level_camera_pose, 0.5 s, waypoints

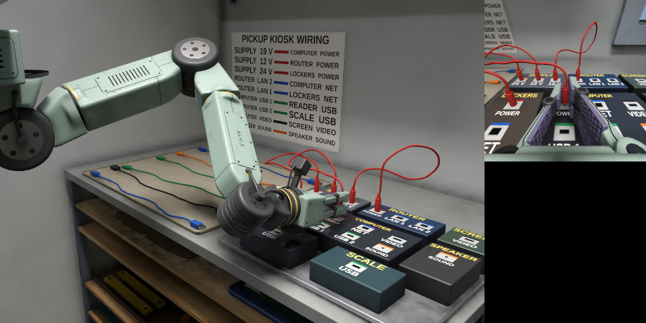R 180 321 812, 72 21 66, 68 0 -74, 11. Base. Camera 1207, 0 28 96, 100 1 0
R545580453572521566568500426011 B500500500

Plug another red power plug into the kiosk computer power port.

R544581452572522566568500426001
